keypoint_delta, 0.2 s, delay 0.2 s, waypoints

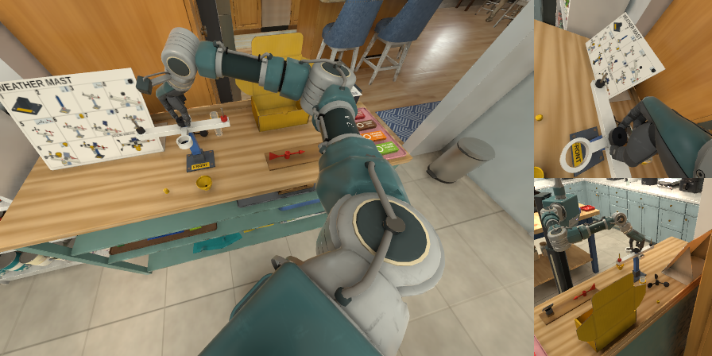R -277 364 471, 0 100 -2, -85 1 52, 20, tips 15 16 124, 16 58 126, 6 45 63, -10 43 56, -22 42 51. Base. Head -44 56. Camera 562, 0 83 56, 100 0 0

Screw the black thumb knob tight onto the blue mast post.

R500498500495501502503500497t500499500i500501500m500500500r500500500l501500501 B500500500 E501500
